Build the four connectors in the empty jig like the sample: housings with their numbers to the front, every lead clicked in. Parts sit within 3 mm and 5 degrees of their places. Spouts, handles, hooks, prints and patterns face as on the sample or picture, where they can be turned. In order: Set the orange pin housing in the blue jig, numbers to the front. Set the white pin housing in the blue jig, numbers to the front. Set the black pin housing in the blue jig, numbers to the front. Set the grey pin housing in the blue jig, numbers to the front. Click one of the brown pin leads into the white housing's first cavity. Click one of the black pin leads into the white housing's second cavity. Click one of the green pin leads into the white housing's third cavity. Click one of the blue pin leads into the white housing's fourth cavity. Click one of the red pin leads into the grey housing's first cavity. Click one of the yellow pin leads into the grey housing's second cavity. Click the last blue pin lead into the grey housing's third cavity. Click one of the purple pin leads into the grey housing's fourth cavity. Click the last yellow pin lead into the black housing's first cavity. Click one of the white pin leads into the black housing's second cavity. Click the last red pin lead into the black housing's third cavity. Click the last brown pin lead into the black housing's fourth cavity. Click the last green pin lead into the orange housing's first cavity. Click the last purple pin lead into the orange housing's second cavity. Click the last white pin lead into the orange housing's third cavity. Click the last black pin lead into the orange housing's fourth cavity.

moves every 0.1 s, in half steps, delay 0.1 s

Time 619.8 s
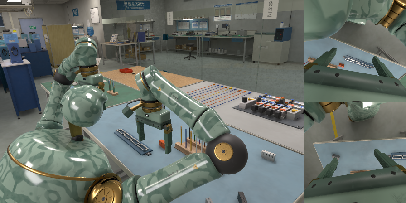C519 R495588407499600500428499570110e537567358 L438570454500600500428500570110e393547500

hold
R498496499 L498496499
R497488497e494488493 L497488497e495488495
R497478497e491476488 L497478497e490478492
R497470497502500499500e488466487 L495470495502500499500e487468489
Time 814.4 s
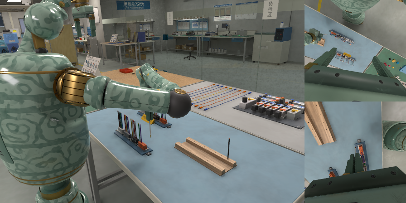C519 R488600486501600500418501442004e516558420 L420506525500600500424500565110e356479546

R475540509
R492532502501500502500
R498516501
R500506500
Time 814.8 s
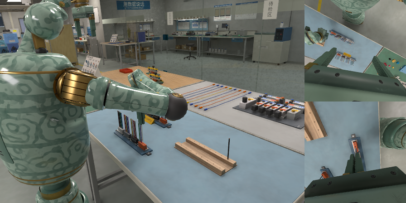C519 R480607489500600500418500442004e514563426 L420506525500600500424500565110e356479546

hold
hold
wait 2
R498500499
R498506499
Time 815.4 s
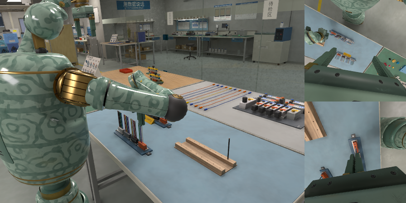C519 R480608490500600500418500442004e514564426 L420506525500600500424500565110e356479546

R499512498
R500512500
R500512500
R500514500
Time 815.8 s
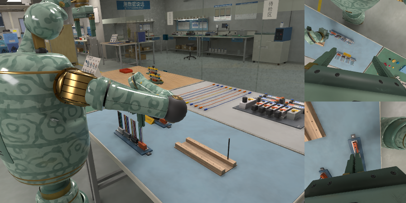C519 R480610489500600500418500442004e513565425 L420506525500600500424500565110e356479546

R499514498
R499516498
R499518498
R500516500
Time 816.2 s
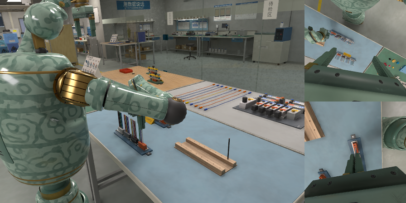C519 R480613489500600500418500442004e513566425 L420506525500600500424500565110e356479546

R500512500
hold
R499512498
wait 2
R500506500
R500500500500500500522
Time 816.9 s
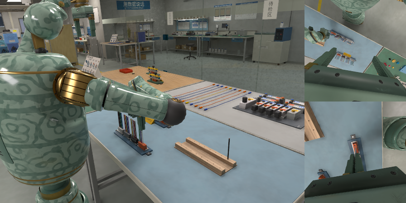C519 R480614489500600500418501442004e513567425 L419506525500600500424500565110e356480546

hold
hold
R498498499
hold
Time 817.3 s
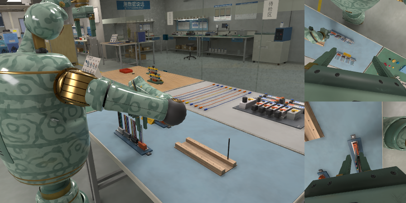C519 R480614489500600500418500442026e513567425 L420506525500600500424500565110e356480546

hold
hold
R500480500
R504458499
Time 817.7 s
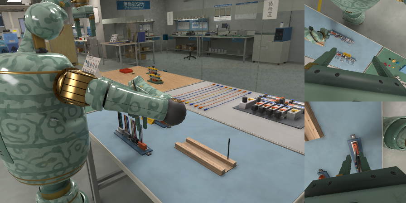C519 R480614489500600500418500442026e513567425 L420506525500600500424500565110e356479546

R521442492
R541436485
R568458475
R589486467498500501500
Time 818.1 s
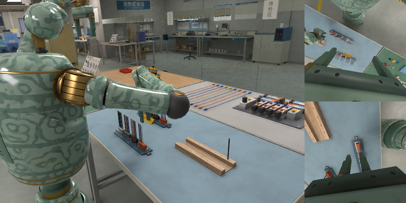C519 R485602488500600501418501442026e515560422 L420506525500600500424500565110e356479546

R596498463
R596500463
R596500463499500498500
R596500465
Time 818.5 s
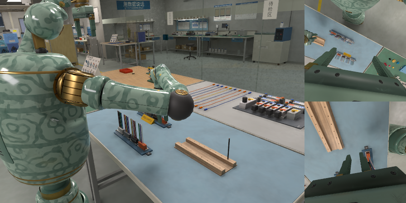C519 R508601479499600500418500442026e516555408 L420506525500600500424500565110e356480546

R598500465
R598500465
R596500465499500498500
R598500465
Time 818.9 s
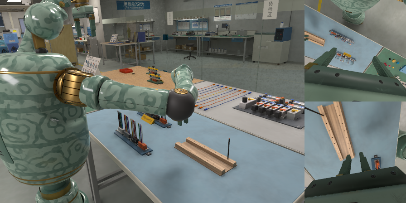C519 R530601471499600500418500442026e515551400 L420506525500600500424500565110e356479546

R596500465
R596502463
R596502465498500499500
R596502465
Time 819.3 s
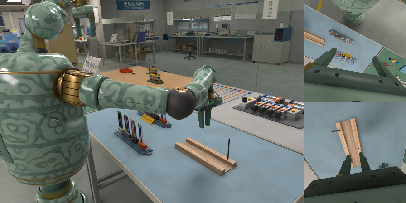C519 R552601463499600501418500442026e515550399 L420506525500600500424500565110e356479546

R596506465
R587516470
R559530480
R528542490
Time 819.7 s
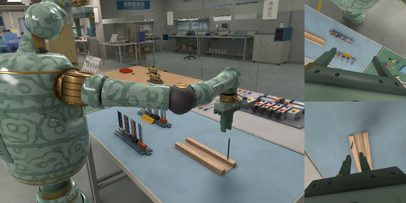C519 R571604456499600500418499442026e517549407 L420506525500600500424500565110e356479546

R510532499
R501516502
R498508501
hold
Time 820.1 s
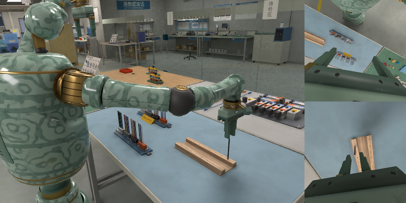C519 R573610455500600500418500442026e517552410 L420506525500600500424500565110e356479546

hold
hold
hold
R500514500
R502530501
